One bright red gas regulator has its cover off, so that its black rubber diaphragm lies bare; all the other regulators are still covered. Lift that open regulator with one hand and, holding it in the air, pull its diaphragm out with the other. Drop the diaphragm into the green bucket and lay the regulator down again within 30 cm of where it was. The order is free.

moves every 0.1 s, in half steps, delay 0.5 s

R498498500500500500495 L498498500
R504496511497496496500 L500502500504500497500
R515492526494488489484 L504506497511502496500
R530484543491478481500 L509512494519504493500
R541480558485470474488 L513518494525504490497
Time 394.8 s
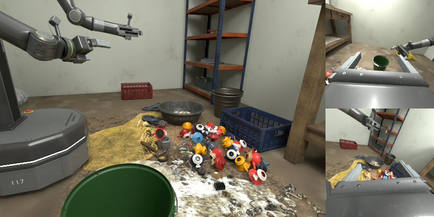C519 R438505436543508590584460463110e353461381 L460480501526507404404490473110e376458539

R548476565482464469500 L516522497532506488500
R552474564480462467488 L520522500538506485496
R555472559476462466500 L523522502540506485500
R558472553474464466488 L525520506540508483500
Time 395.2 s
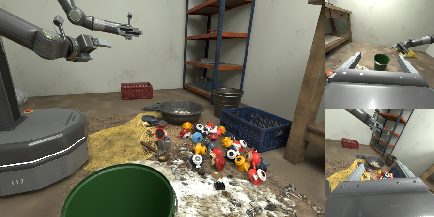C519 R441504440538509592584455470094e356462382 L460482500525512404404493474110e376458539

R559470546472464466500 L526516512542508482500
R563466544469466465487 L527516515542506482500
R565462545469470463500 L528512519540506483500
R565458545467472463487 L529506523540506483496
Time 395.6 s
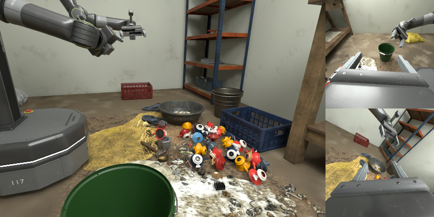C519 R452499454514516598575433500070e374464388 L465487500524534409403509478106e380456538

R565452547465474466500 L531502527542506482500
R566446549463478466489 L532500531542508482495
R562442552464482468500 L534494533540508483500
R557436555466486467490 L533490535540506485500
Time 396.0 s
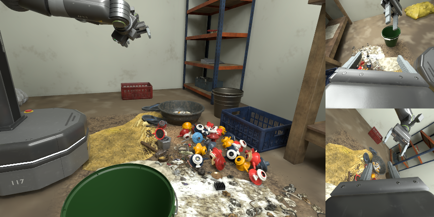C519 R464493463497533594554421530045e395462395 L470491502525555420404525488106e385454535

R553432556468490469500 L533486537540506485500
R547430557468492471496 L533480537540506483500
R540432554471494475500 L531478535536504485500
R533434549476498478495 L526478530530504488500
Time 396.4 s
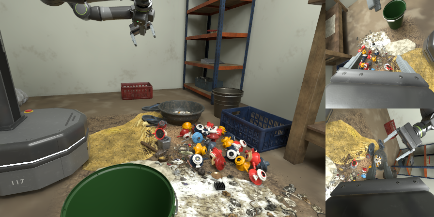C519 R479483473491558581523422558021e414456407 L478492508529573439408539503101e389451533

R525446538481500483500 L518482523523504492500
R517462525485500486500 L511486516517502493500
R509478515 L506490509
R501490506497500496500 L500494502504500497500
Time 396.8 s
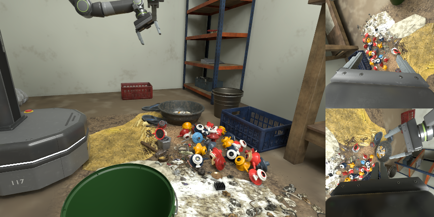C519 R493467487502579561498439579004e426447424 L487489517537586464415547523101e393448531

hold
L498500498500500500500
hold
L498498500
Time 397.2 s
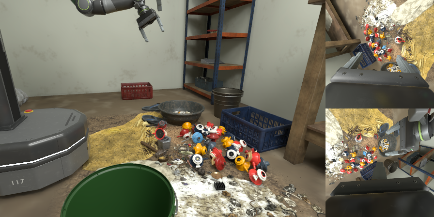C519 R498457495511586550491451587000e432440436 L491485521542588477418548533101e395446529

hold
hold
R496498499 L496496501
hold
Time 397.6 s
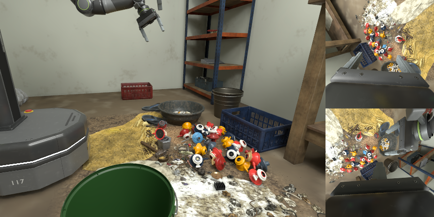C519 R498456495512586549491451587000e432439437 L491485521542588478419548533101e395446529

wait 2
L498500498
R498504500e504502499 L498504498e505502503
R498512500e504510499 L498512498e505510503
R498518500e504516499 L498518500e505516503
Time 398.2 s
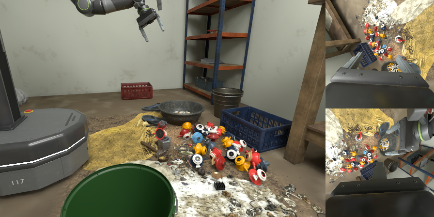C519 R498456495512586549491451587000e432439437 L491485522542588478419548533101e395446529

R498524500e504522499 L498522500e505522503
R498530498e504528499 L498528500e505528503
R498536498e504534499 L498536500e505534503
R498540500e504538499 L498542500e505536503
R498546500e502540500 L498546500e505538503
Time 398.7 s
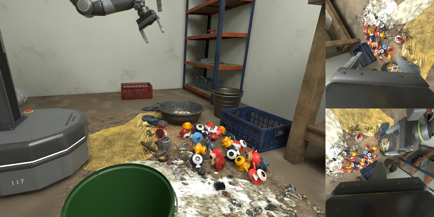C519 R498459495512586549491451587000e432441437 L491487521542588478419548533101e395448529

R496548501e500540500 L498548500e503538504
R496542501e502538500 L498542500e505536503
R498536500e504534499 L498536498e505536503
R500534500e506534499 L498534498e504536501
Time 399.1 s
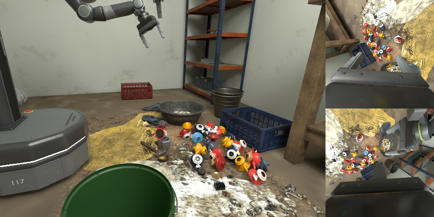C519 R498466495512586549491451587000e432448437 L491495521542588478419548533101e395455529

R498536498e506536499 L498536500e505536503
R498538498e504536499 L498538500e505536503
R498540500e504536499 L498538500e505536503
R498538500e504536501 L498536498e504536501
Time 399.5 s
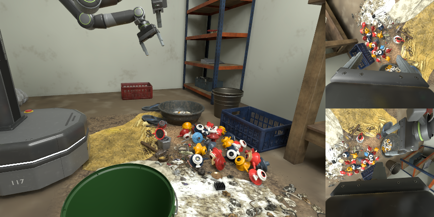C519 R498477495512586549491451587000e431457437 L491505522542588478419548533101e395464529

R498538500e504536501 L498538498e504536501
R498536500e504536499 L498538500e505536503
R498536500e504536499 L498536500e505536503
R498538500e504536499 L498538500e505536503
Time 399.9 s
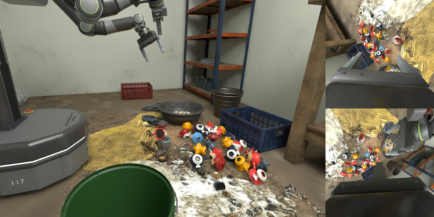C519 R498485495512586549491451587000e432466437 L491514522542588478419548533101e395473529

R498538500e504536499 L498540500e505536503
R498538500e504536499 L498538500e505536503
R498538500e504536499 L498536500e505536503
R498536498e504536499 L498536500e504536501
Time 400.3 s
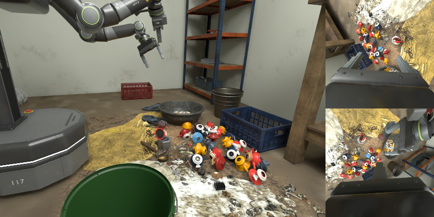C519 R498493495512586549491451587000e432475437 L491522521542588478419548533101e395481529

R498536498e504536499 L498536500e504536501
R498536500e504536499 L498536500e504536501
R498538500e504536501 L498536500e504536501
R498536500e504536499 L498536500e504536501
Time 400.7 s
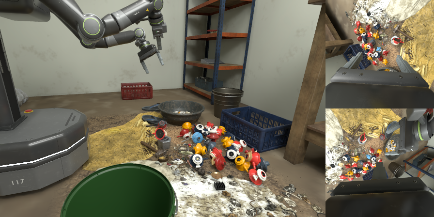C519 R498503495512586549491451587000e432484437 L491532522542588478419548533101e395490529

R498540500e502536500 L498540498e504536501
R498538500e502536500 L498540498e504536501
R498536500e504536499 L500536500e504536501
R498538500e504538499 L500536500e505536503
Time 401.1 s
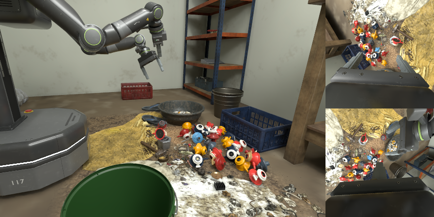C519 R498512495512586549491451587000e432493437 L491541522542588478419548533101e395499529

R500538498e504536499 L498536500e504538501
R500538498e504536499 L498538500e502538502
R498538500e504538499 L498540500e502538502
R498538500e502538500 L498540500e504538501
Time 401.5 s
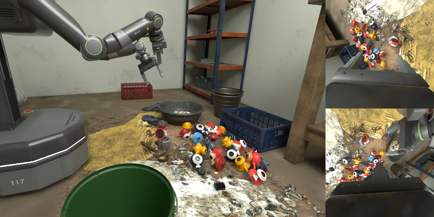C519 R498521495512586549491451587000e431501437 L491550521542588478419548533101e395508529

R498538500e502538500 L498538500e504536501
R498536500e504536499 L498534500e504536501
R498536500e504536499 L500536498e504536501
R498536500e504536499 L500538498e504536501
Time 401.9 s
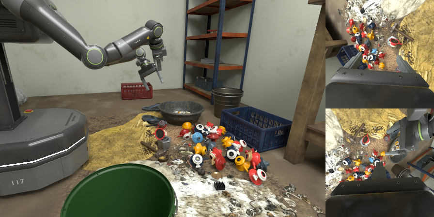C519 R498529495512586549491451587000e432510437 L491557522542588478419548533101e395517529

R498536500e504536499 L498536500e502536502
R498536500e504536499 L498536500e502536502
R500538500e502536500 L498536500e502536502
R500538498e502536500 L500536500e504536501
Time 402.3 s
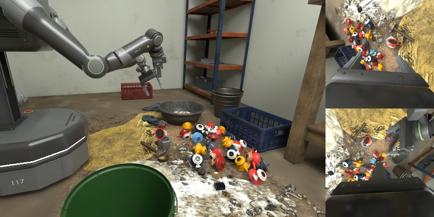C519 R498538495512586549491451587000e432519437 L491567522542588478419548533101e395526529

R498534498e504536499 L500534500e504536501
R498528500e506534501 L498530500e504536501
R498522500e506528501 L498522500e504532501
R498516500e504520499 L498514500e504522501
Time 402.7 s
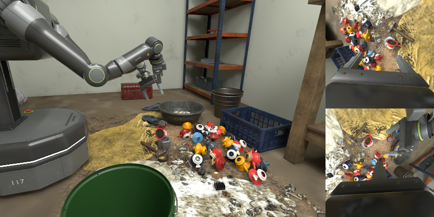C519 R498546495512586549491451587000e432528437 L491575522542588478419548533101e395534529

R500508500e504510499 L500508500e502510502
R500502500
hold
hold
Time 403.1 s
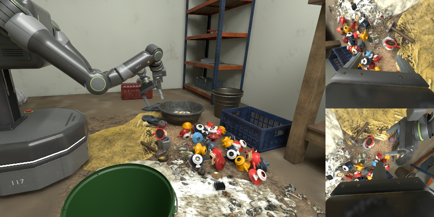C519 R498554495512586549491451587000e432536437 L491583522542588478419548533101e395543529

R498504500 L498504500
R498512500e502510500 L498512500e502510502
R498524498e502524500 L498524498e502524502
R498538498e502536500 L498536498e502534502
R500546500e500540500 L500546500e502538502
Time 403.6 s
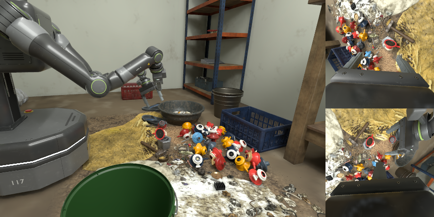C519 R498556495512586549491451587000e432539437 L491585522542588478419548533101e395546529

R498548500e500542500 L500548500e502540502
R498542500e500540500 L500542500e502540502
R500538500e502538500 L498538500e502538502
R500536500e502536500 L498536500e502538502
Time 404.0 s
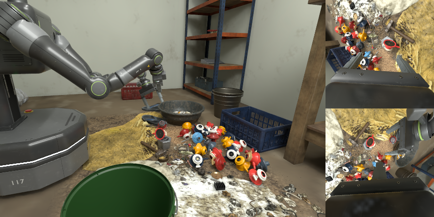C519 R498559495512586549491451587000e432542437 L490588522542588478419548533101e395549529

R498538500e502538500 L498538500e502538502
R498538500e502538500 L500538500e502538502
R500538500e502538500 L500538500e502538502
R500536500e504538499 L500536500e502538502
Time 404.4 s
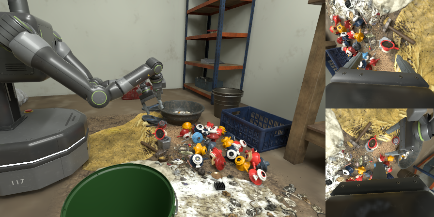C519 R498570495512586549491451587000e432551437 L491598522542588478419548533101e395558529

R500538500e502538500 L498538500e502540502
R498538500e502540500 L498538500e502538502
R498538498e502538500 L500538500e502538502
R498532500e504536499 L500532500e502538502
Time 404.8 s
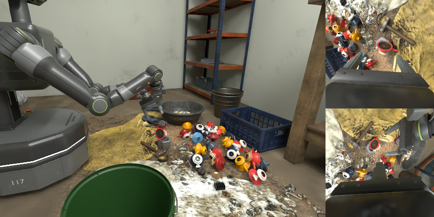C519 R498579495512586549491451587000e432560437 L491607522542588478419548533101e395567529

R500522500e506532499 L500522498e502534502
R500510500e506516499 L500510498e502520502
L500500500
hold
